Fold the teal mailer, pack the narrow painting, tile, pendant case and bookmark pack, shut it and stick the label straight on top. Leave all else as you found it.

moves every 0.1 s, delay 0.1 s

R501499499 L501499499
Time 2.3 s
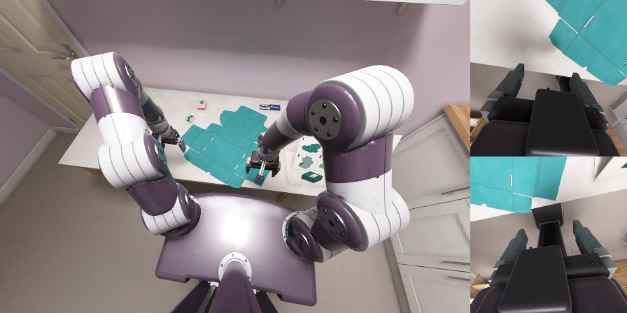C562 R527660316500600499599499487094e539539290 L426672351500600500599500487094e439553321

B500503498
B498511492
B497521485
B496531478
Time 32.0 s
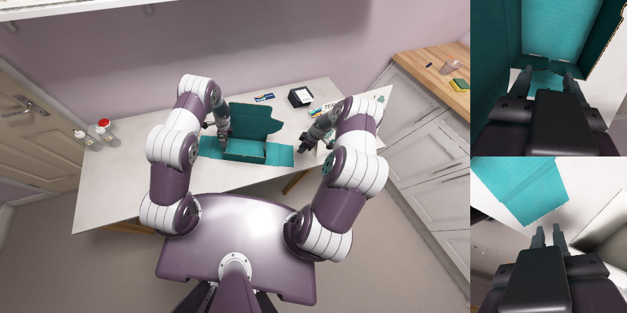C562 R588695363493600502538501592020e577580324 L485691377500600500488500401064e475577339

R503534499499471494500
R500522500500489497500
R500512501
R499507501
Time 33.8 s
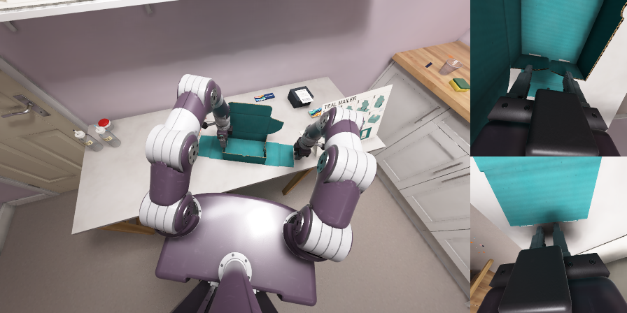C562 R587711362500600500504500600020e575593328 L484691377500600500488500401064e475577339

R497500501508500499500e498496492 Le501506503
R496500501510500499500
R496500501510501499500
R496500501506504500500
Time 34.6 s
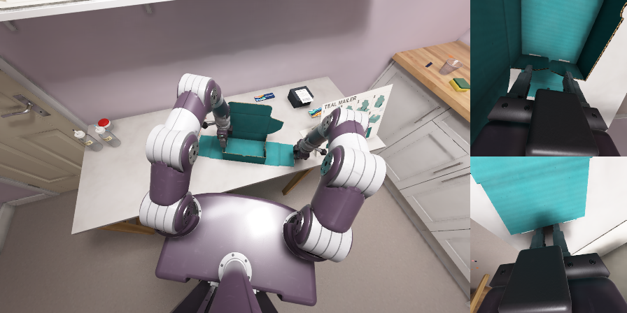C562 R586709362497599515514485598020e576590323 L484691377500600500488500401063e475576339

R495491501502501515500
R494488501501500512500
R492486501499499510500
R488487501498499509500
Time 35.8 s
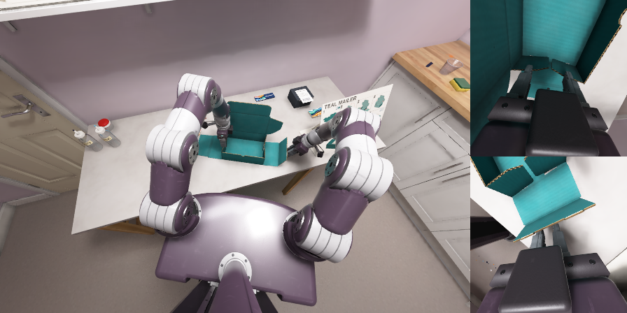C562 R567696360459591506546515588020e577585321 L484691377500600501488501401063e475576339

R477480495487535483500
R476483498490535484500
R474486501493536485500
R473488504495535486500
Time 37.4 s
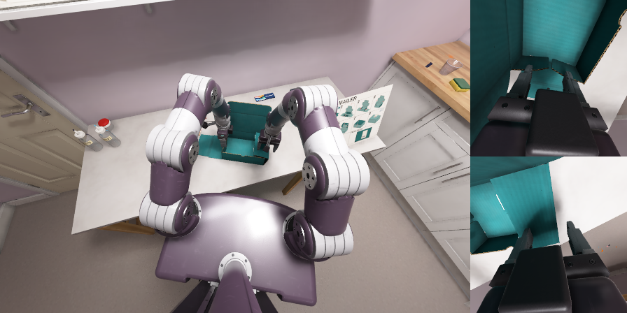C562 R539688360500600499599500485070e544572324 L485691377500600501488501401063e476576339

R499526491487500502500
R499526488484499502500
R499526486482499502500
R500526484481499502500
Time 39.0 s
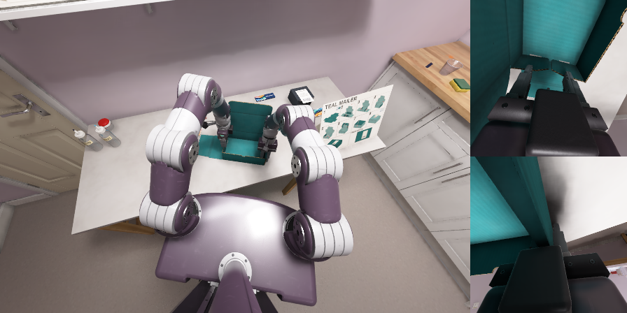C562 R540706354494593463599500485018e547597334 L485691377500600501488501401063e476576338

hold
hold
hold
R501505496498500500507
R500507496
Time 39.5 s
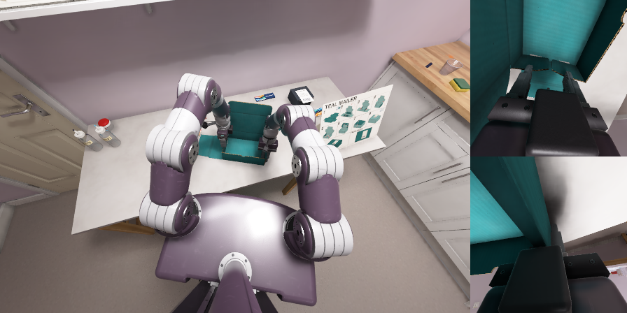C562 R540706354494593463599500485013e547597334 L485690377500600501489501401063e476576338

R500509496
R500510496498501500507
hold
hold
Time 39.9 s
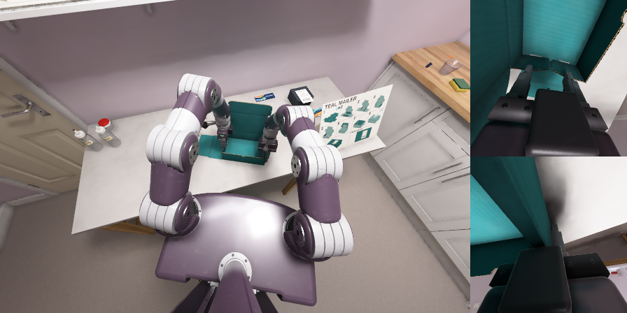C562 R540707354495593463599500485014e547598335 L485691377500600501489501401063e476576339

R500508496
hold
R500508496497500501509
R500509496
hold
R500508495
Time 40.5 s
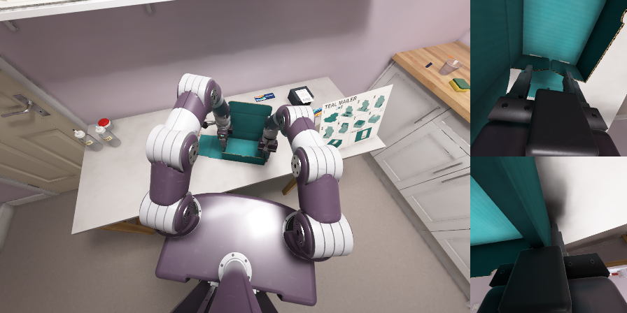C562 R540707354495593464599500485014e547597335 L485690377500600501489501401063e476576339

hold
hold
R500507495495501501514 L499493497499500500460
R500507495495500501512 L496480497499500500460
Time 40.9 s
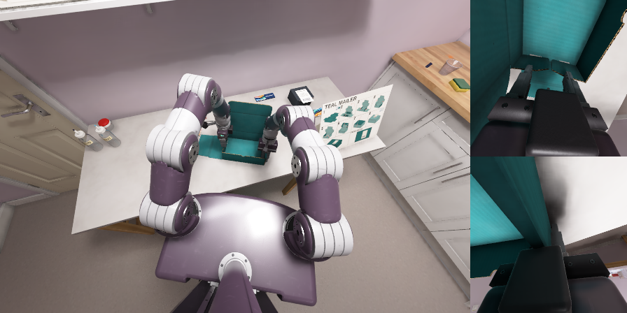C562 R540708354495594465599500485014e546597335 L485691377500600501489501401063e476576339

L479475500500500500468
L459479500
R500507494 L449491503500502500500
L447503507500503501500
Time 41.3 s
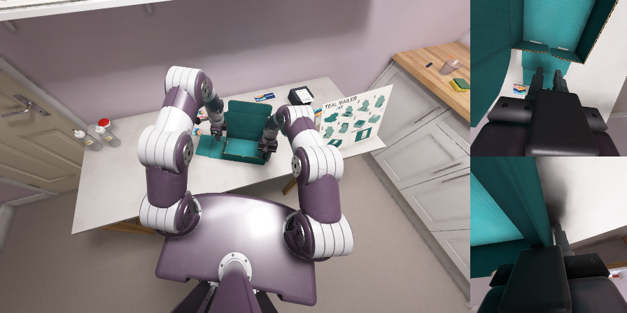C562 R540708354494594466599500485026e546597334 L475682376500600500488500401023e469568336

L447512509500503501500
L449516510500503501500
L451521510500503501500
L455527510501503501500
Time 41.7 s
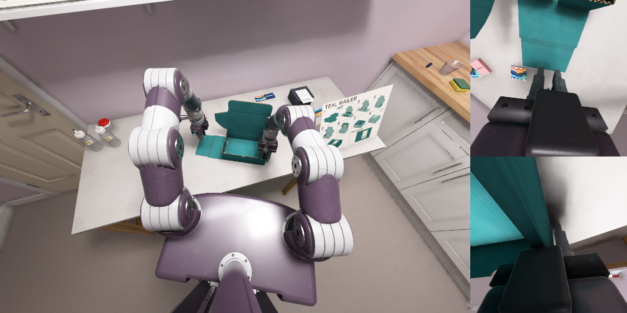C562 R540708354494594466599500485026e547597334 L452686379501600499484500401020e455572339

L470538506501503501500
L486545503501503501500
L496535501
L500521500
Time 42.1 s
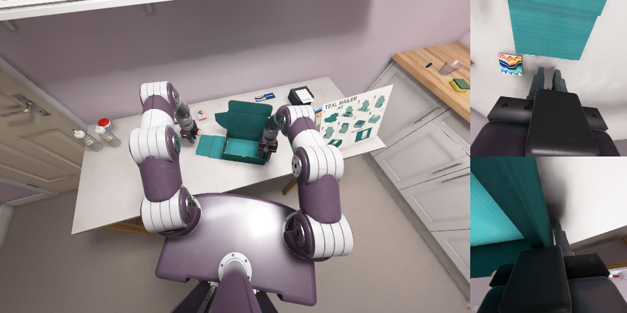C562 R540708354494594466599501485026e547597334 L439702382500600499479500402020e446587344

L501511500
L501507499
L501505499
L501504500500500500500
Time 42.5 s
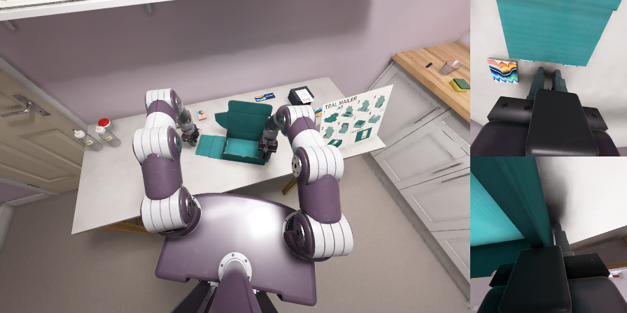C562 R540708354494594466599501485026e547597334 L438708382500600500479500402020e446593345

hold
L500502500
hold
hold
L506501499
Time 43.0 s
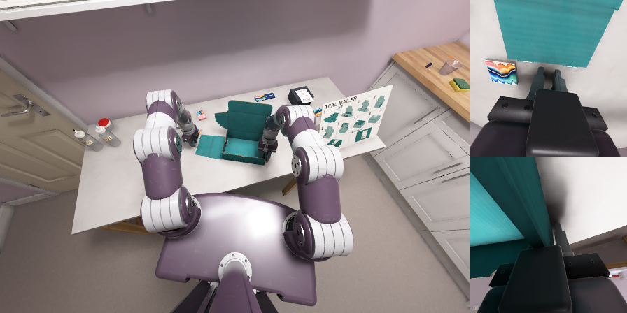C562 R540708354494594466599500485026e547597334 L438709383500600500479500402020e445594346

L511501498
L511501498
L509501499
L507501499504500499500
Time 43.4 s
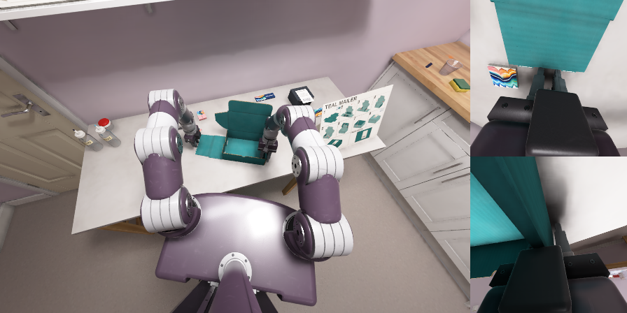C562 R540708354494594466599501485026e547597334 L441709382500600500479500402020e448593346

L507500499508500498500
L506499499509501497500
L506499499509500497500
L506499498506496498500
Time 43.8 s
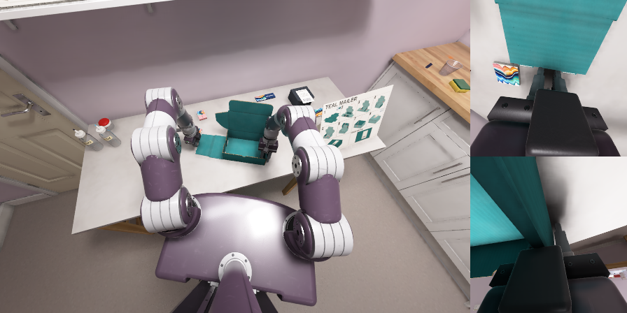C562 R541708354494594466599501484026e548597334 L442708382501599512479512403020e448590344

L507500497501494497500
L506499498497493491500
L505497498496494484500
L505494499496497482500
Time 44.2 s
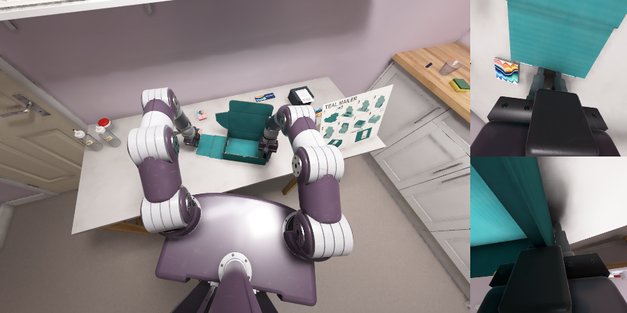C562 R540708354494594466599501484026e547597334 L442708382508599514490515402020e446590342

L506491500497499484500
L508489499497500488500
L509487499497501490500
L513487498495501491500
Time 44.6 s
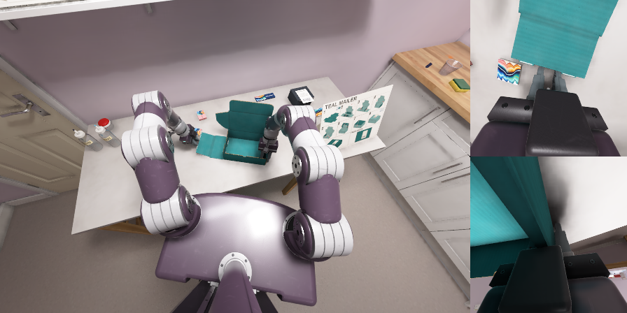C562 R541708354494594466599501484026e548597334 L444704382529595510494512401020e439591340

L516489497493499491500
L520492493491498489500
L523493489490496489500
L524492487488491493500
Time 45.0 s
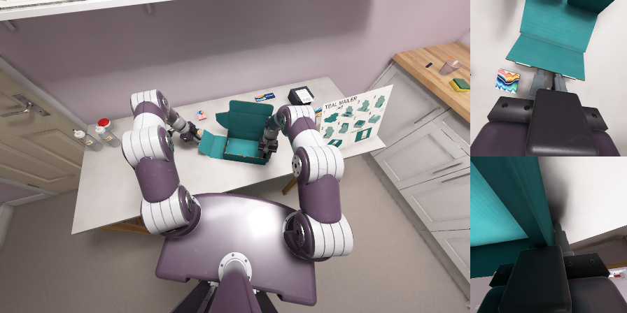C562 R540708354494594466599501484026e547597334 L450699380543590500497502400020e438591341

L524489486486485500500
L523484487486475510500
L522480487487466518500
L521479489490464520500
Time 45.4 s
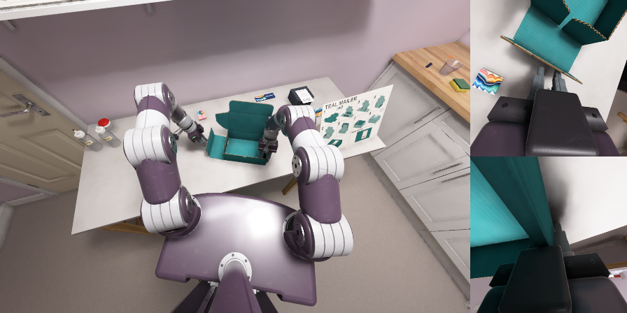C562 R540708354494594466599501484026e547597334 L460693374538593495528484406020e444584341

L521479489493465520500
L523482491495464519500
L526486494497463517500
L526488496499465514500
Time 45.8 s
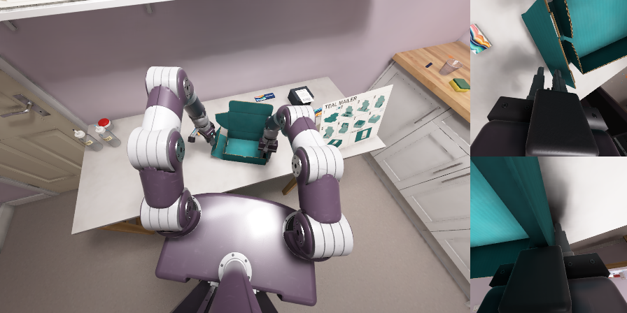C562 R540708355494594466599501484026e547597334 L469685370510599499578491438020e460569337

L517493499500478508500
hold
hold
hold
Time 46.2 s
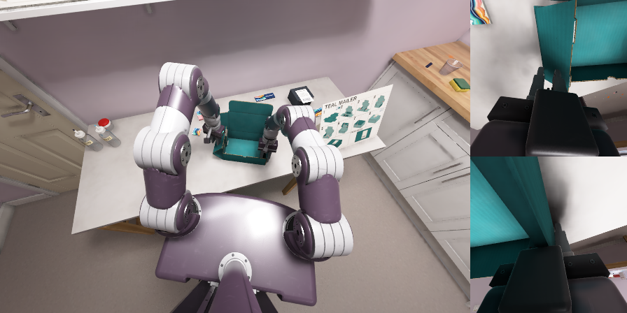C562 R540708354494594466599501484026e547597334 L475683369500600500592500460020e469566335

L512497500500485500540
L522496499500472500540
L524500498500480500540
L521506498500493500520
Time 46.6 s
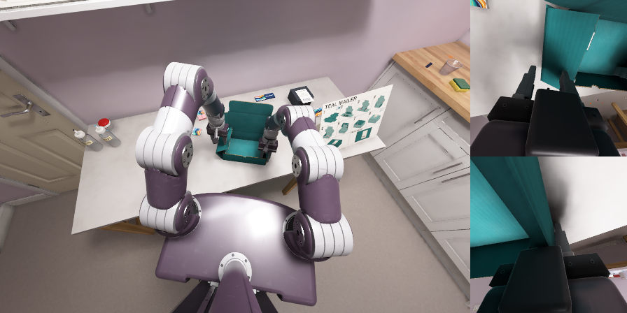C562 R540708354494594466599501484026e547597334 L480682369500600500599500484060e472566334

L517513498
L513517497
L507521496496500500500
L501524494492500501500
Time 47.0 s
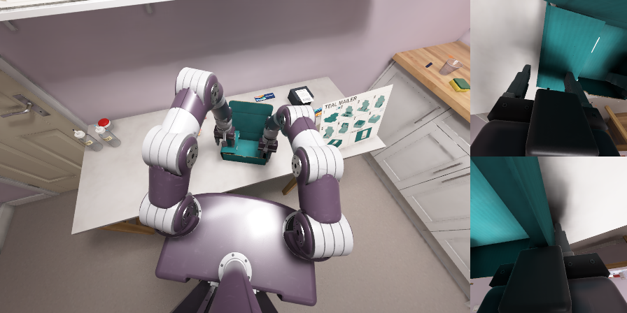C562 R540708354494594466599501485026e547597334 L487688368500600499599500487070e477570335

L498525491487500502500
L497524489484501502500
L496525487482501503500
L495522488482500503500
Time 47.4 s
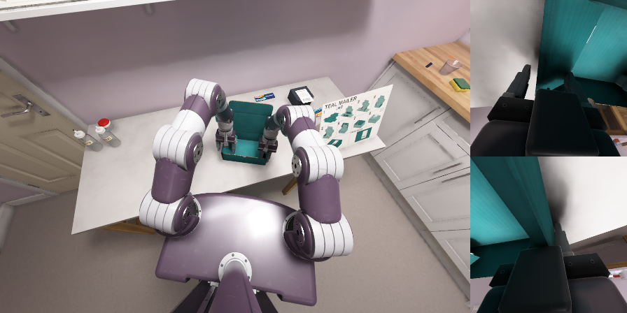C562 R540708354494594466599500485026e547597334 L487698365498598478599500487070e479582341

L496517491487500502500
R500505494 L497513494492500501500
L498508497496500501500
L499505499
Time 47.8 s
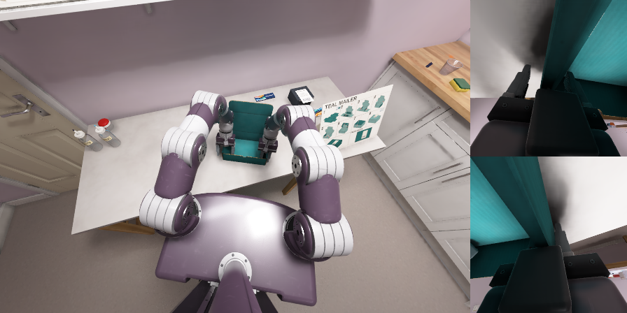C562 R540708354494594466599500485026e547597334 L486705361496592461599500487070e479595345

R499506494
R499506494495500500500
hold
hold
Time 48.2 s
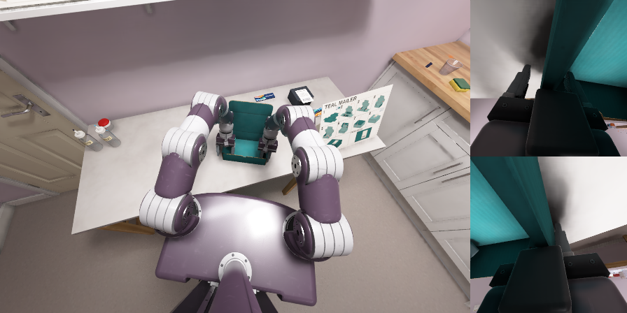C562 R540708354494594465599500484026e546597334 L486705362495592462599500487070e479596346

L495501501498501500460
L491501503498501500460
L492501502498500500460
R500506494 L494502499498499501469
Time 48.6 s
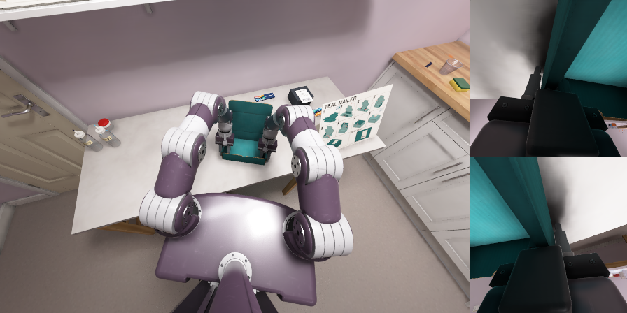C562 R539708354495594465599500485026e546597334 L484705364496593463599499486024e477596346

hold
L498503497
hold
hold
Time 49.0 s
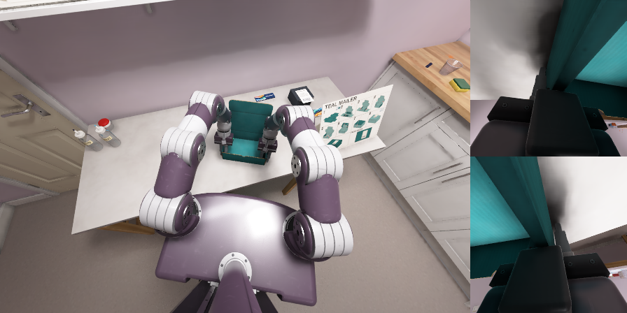C562 R540708354495594465599500485026e546597334 L484705364496593463599499486013e477596346

L498502497
L497501498
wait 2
L498502497
hold
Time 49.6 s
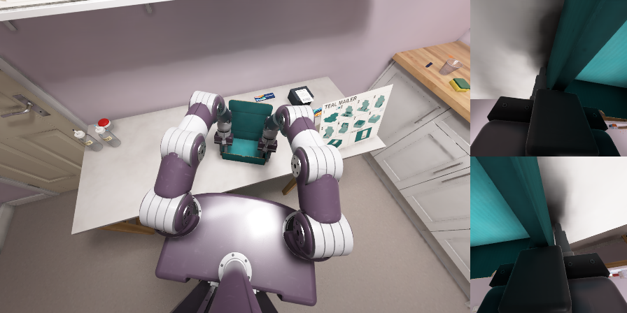C562 R540708354495594465599499485026e546597334 L483705364495593463599500486013e477596346

L498503498498499500500
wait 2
L499505498498499500507
L499507498
L500509498
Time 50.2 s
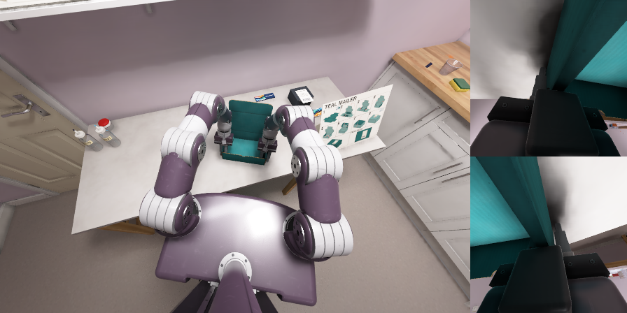C562 R540708355495594465599500485026e546597334 L483705364495593463599500486013e477596346

L500510498498499500507
hold
L499508497
hold
hold
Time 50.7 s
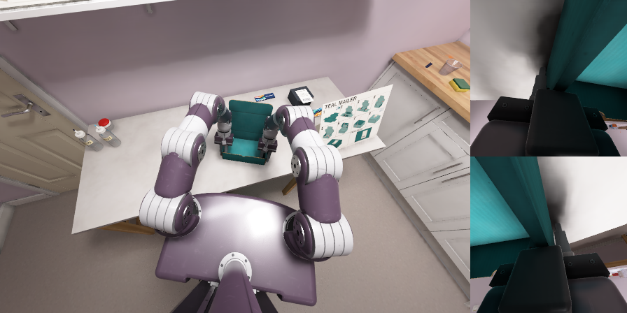C562 R540708355495593465599500485026e546598335 L483706364495593463599500486014e477597347

L499509497497499501509
hold
hold
L499508496
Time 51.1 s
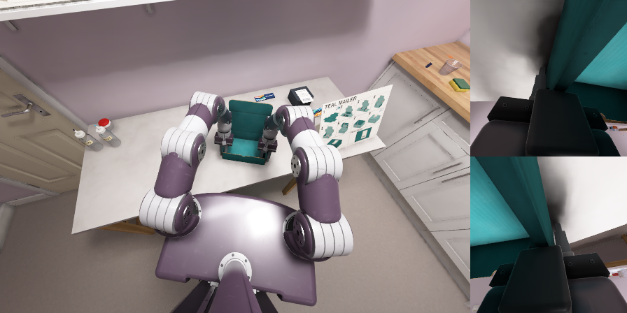C562 R540708355495593465599500485026e546598335 L483706365495594465599500486014e477596346

hold
hold
R500506494496500501514 L499508496495499501526
hold
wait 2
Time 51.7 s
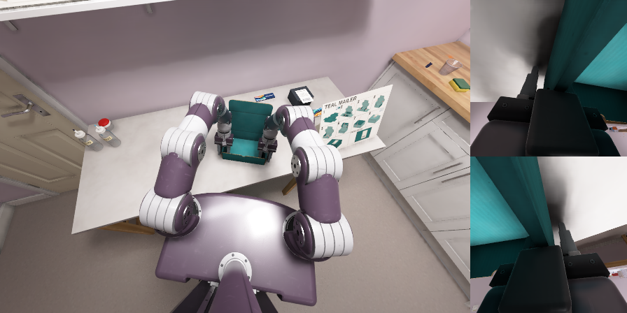C562 R540708355495593465599500485040e546598335 L483706365495594466599500486040e477596346

R501502496498500501500 L499502498496500500500
R503494499502500500500 L499494502500501500500
R504480504508501499500 L499479507507502499500
R503462510517501498500 L501462510516501497500
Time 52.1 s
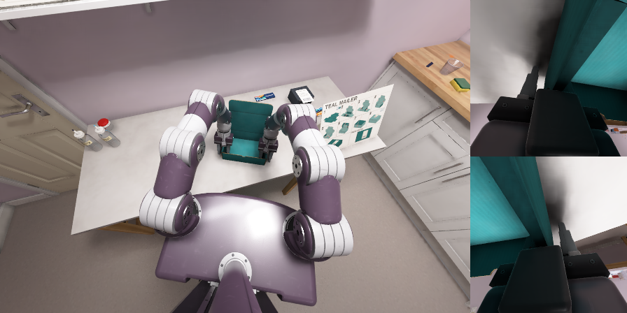C563 R540706353495595468599500485040e546595332 L483704364495595469599500485040e477594344

R506455502517500497500 L496451506516500497500
R513456487508500498500 L486444499508500499500
R523466476502503499500 L474445497504501500500
R533481467501509500500e522470483 L465449497506502499500e488477488
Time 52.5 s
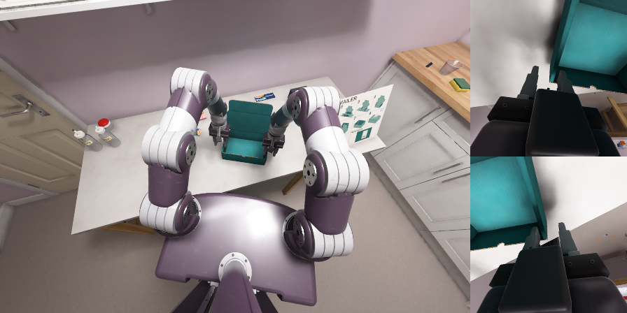C562 R545687353498599487599500484040e548573325 L479682367498599488599500484040e474571337

R538490461502514499500 L460451496509503498500
R539492458503517498500 L458449493511504498500
R539492457504518498500 L459449493510504498500
R539492458504519498500 L461449494510503498500
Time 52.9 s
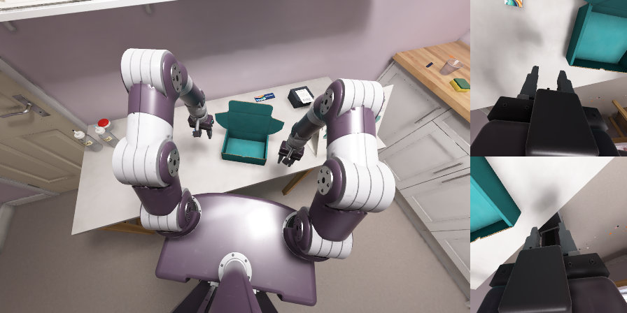C563 R562682336497600493593501463040e558561315 L462661365501600503598499479040e461551321

R540493459503519497500 L462448495510503499500
R540493459503519497500 L462448495510504499500
R531495467502515497500 L462447495509504498500
R514498484 L462447495509503497500
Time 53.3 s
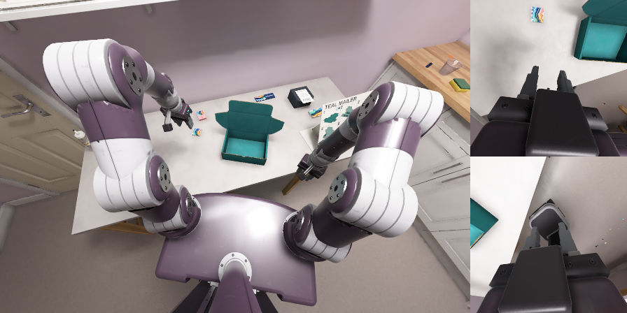C562 R579679319498600500579501438040e571554303 L445638363505598519597500474040e453538302

R503500496499502499500 L470459497508502498500
L486481499
R501500500 L497496500
hold
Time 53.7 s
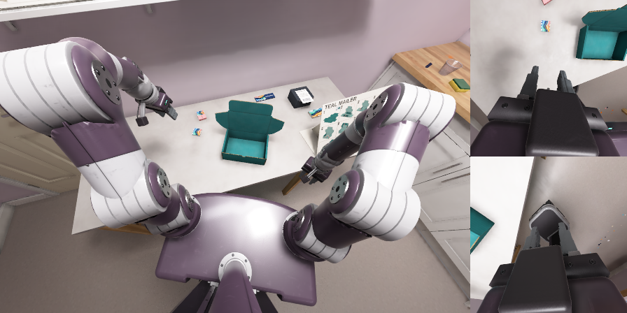C562 R581679317500600500576500435040e573553301 L436624362509596528596500472040e451533291

hold
hold
hold
R500499498 L499499498
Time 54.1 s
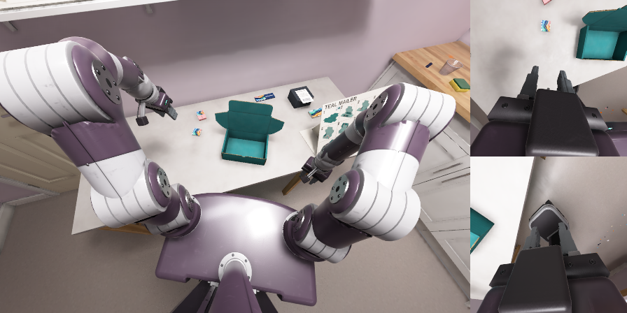C562 R581679317500600500576500435040e573553301 L436624362508596528596500472040e451533291

R500499498 L499499498
hold
hold
B501500498
B506498491
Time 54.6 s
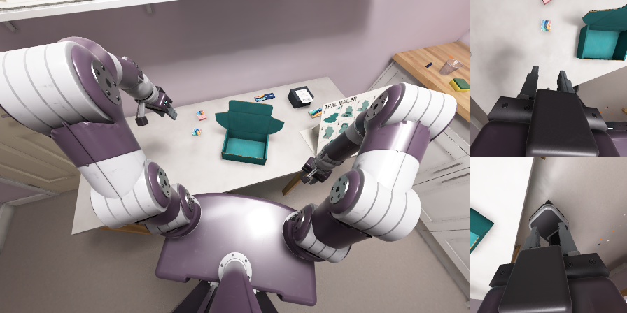C562 R581679317500600500576500435040e573553301 L435624362508596528596500472040e451533290

B512496481
B517494470
B523492461
B529491452
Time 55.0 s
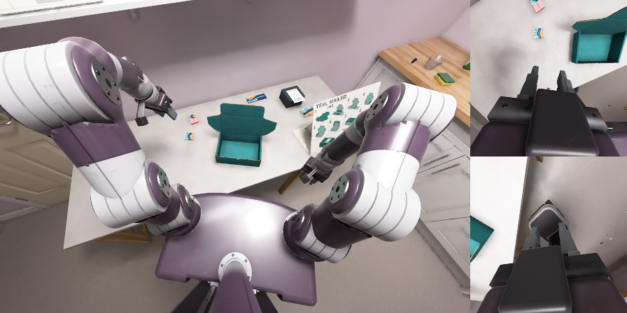C562 R581678317500600500576500435040e572553301 L436624362508596528596500472040e451533289

B533489444
B536487438
B540485432
B542484428
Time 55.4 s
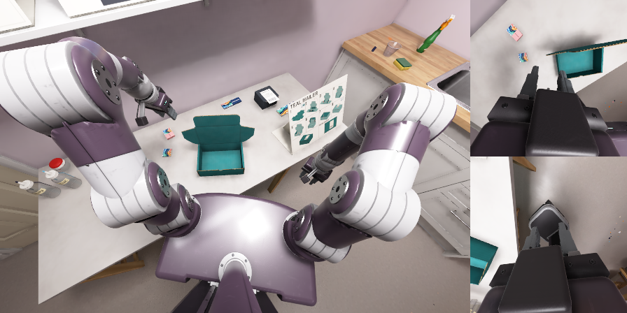C562 R581678317500600500576500435040e571553300 L436624362508596528596500472040e450533287

B544484424
B545484423
B546483422
B545483423
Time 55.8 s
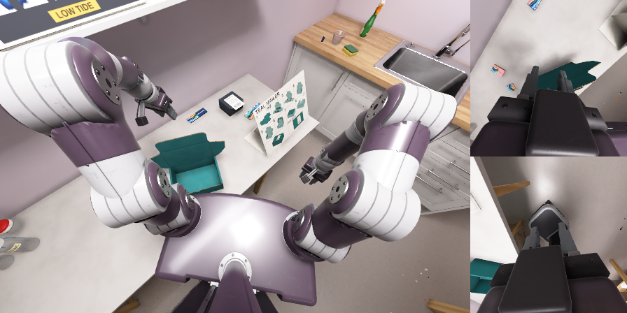C562 R581679317500600500576500435040e571553300 L435624362508596528596500472040e449533286

B543484426
B541485429
B539486433
B536487440
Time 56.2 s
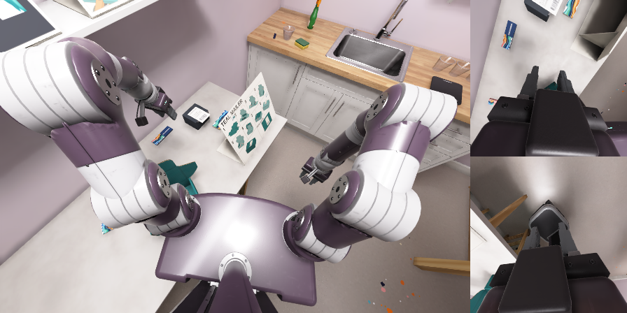C563 R581679317500600500576500435040e571553300 L435624361508596528596500472040e449533286

B531489447
B526491455
B521493464
B516495474
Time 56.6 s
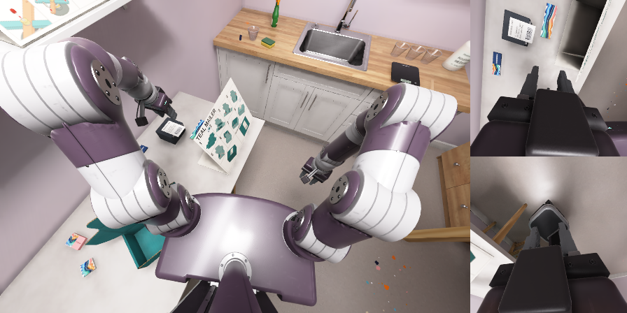C563 R580679316500600499576500435040e571553299 L435624361508596528596500472040e450533287

B510497484
hold
hold
hold
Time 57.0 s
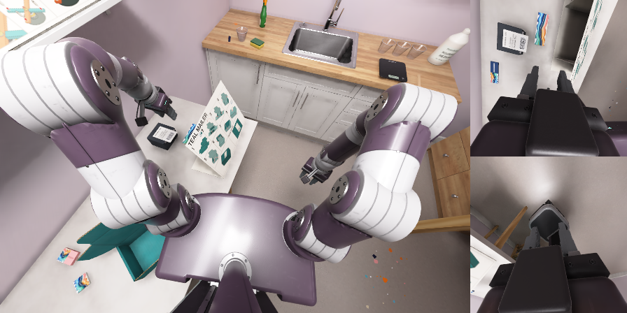C563 R580679316500600499576500435040e573553300 L435624361508596528596500472040e451533289

hold
hold
hold
hold
